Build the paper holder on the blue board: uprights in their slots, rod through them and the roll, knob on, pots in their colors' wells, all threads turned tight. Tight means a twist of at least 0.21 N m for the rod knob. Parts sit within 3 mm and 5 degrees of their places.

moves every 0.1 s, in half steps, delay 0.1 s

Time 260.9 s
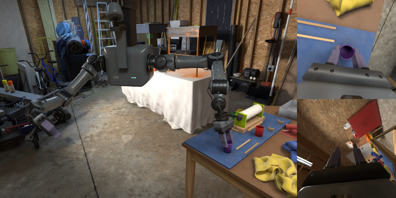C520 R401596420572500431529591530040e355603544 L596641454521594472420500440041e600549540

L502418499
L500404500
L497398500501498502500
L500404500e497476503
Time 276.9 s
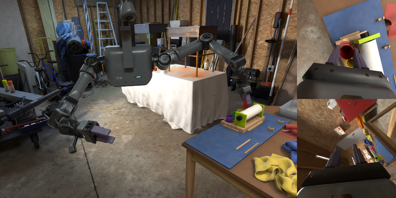C520 R461596410591500459517591538040e377603511 L663624552534594504512500401041e603526604

L501518502
L503536500500498500500
L502544499
L502542499
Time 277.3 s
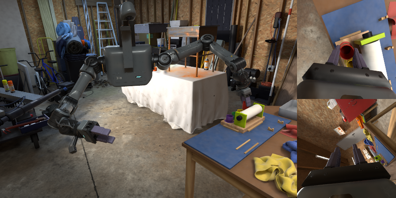C520 R461596410591500459517591538040e377603511 L663631552533594504513500401041e604529602

L500534500
L500528500
L501524502
L500524500
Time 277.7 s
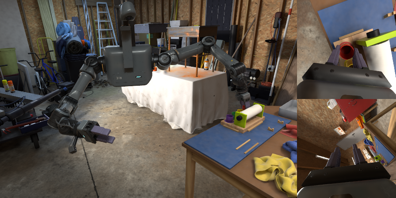C520 R461596410591500459517591538040e377603511 L664638552533594504513500401041e605532601

L499514498
L500504500
hold
hold
L498504501500500500513
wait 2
